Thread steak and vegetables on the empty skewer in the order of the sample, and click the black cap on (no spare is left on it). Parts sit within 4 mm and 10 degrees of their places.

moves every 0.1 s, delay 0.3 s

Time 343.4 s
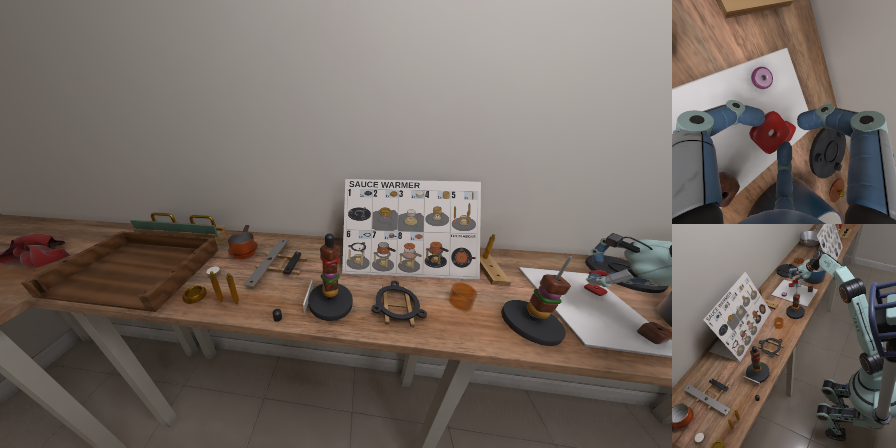C528 R664592359499577564586468539039t500469633i521512631m476514633e595542268

R467466483500504500500
R464471481500504500500
R461475480499504500500
R460480479499503501500
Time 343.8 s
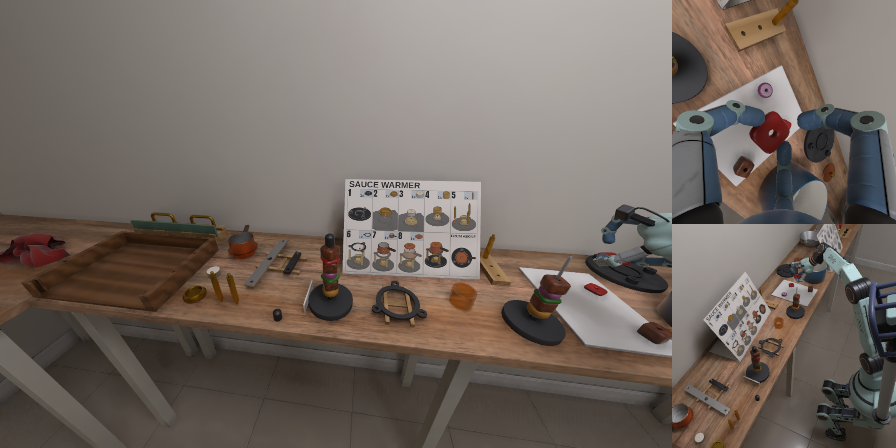C528 R653574353503576565588467534039t500469633i521512631m476514633e584531261

R460486479499503501500
R463492480
R467496482499501500500
R474498486500501500500
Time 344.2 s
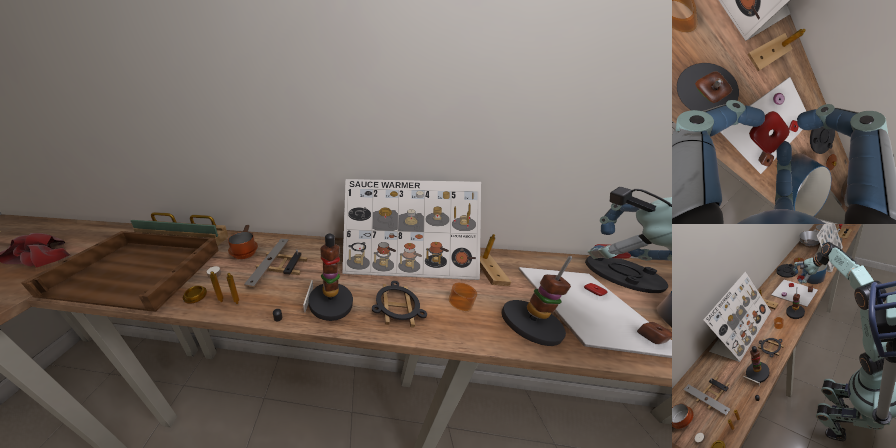C528 R636564344507576564590468529039t500469633i521512631m476514633e566522251

R479499489
R485500492
R491500495
R496500498
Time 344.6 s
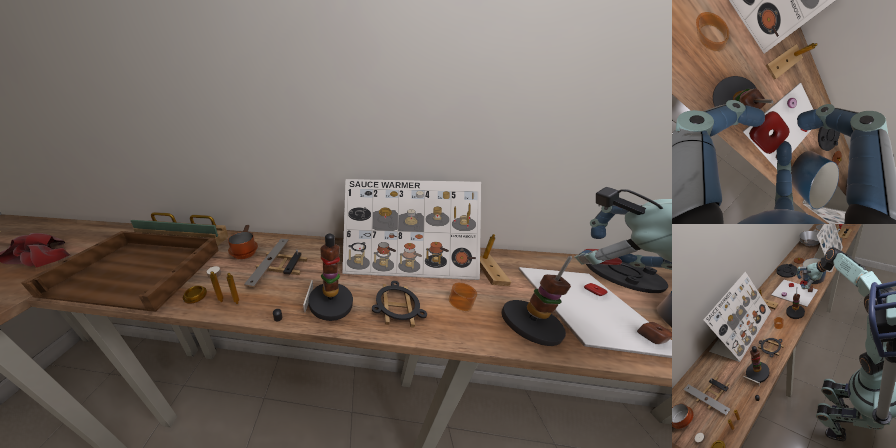C528 R623562337509576564591467526039t500469633i521512631m476514633e552518241

hold
hold
R501501504
R501501509499500500500
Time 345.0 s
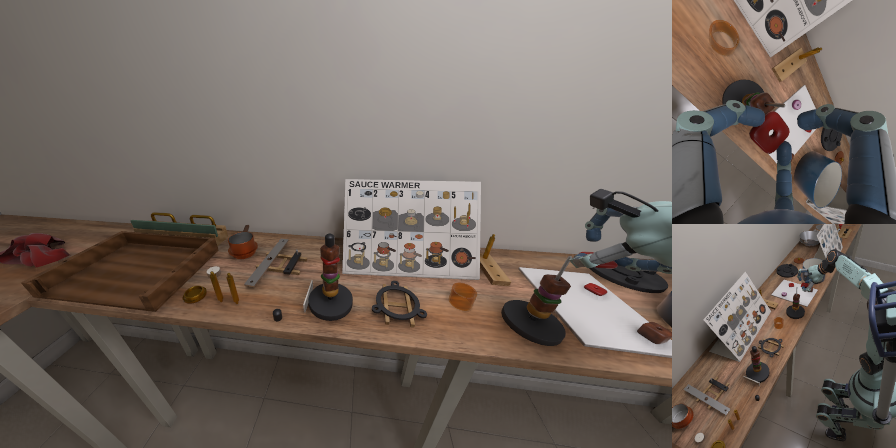C528 R619562335509576564591467527039t500469633i521512631m476514633e548517238

R502502515
R503502518499500500500
R503504518499500499500
R502506515499500499500
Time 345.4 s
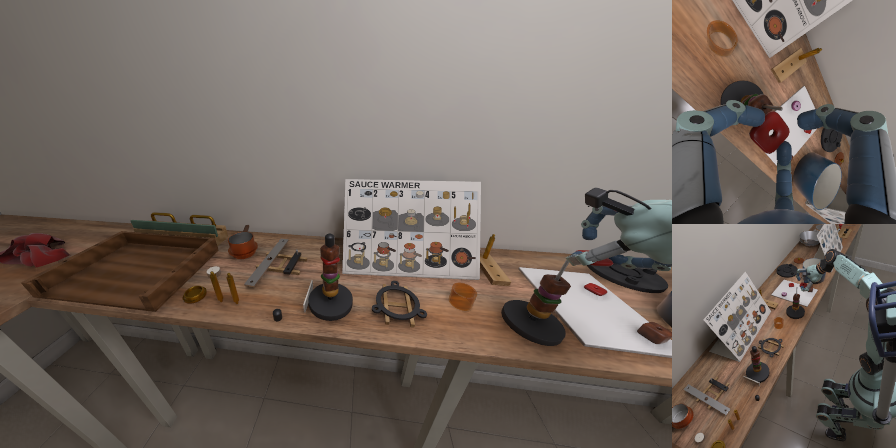C528 R619562338509577563591468527039t500469633i521512631m476514633e549517239

R501507510
R501509506
R500510503
R500511501
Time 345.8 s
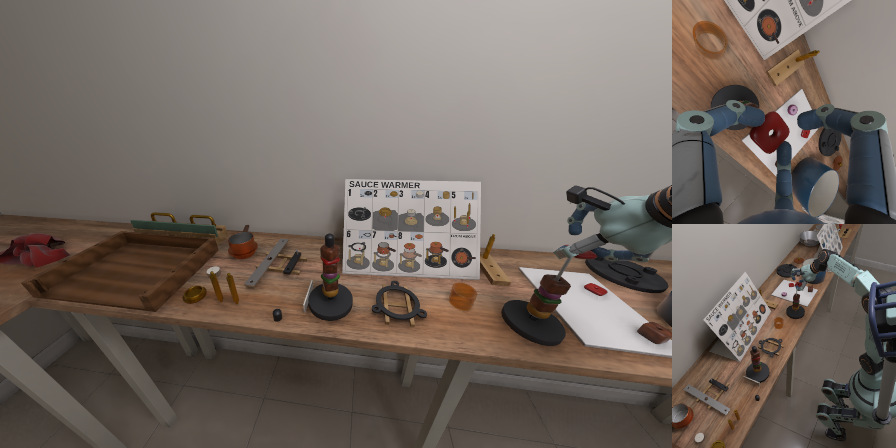C528 R621564345509578562590467528039t500469633i521512631m476514633e554518243

R500513500
R500517499
R500520500
R500521500
